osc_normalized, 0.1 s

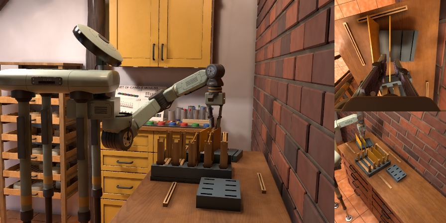R 673 71 157, 3 -1 -100, 92 -40 4, 19. Base. Camera 439 -1553 411, 1 99 -12, 100 0 2

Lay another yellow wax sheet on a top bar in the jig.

[0.006, 0.000, -0.069, 0.000, 0.000, 0.000, 0.68, 0.000, 0.000, 0.000]
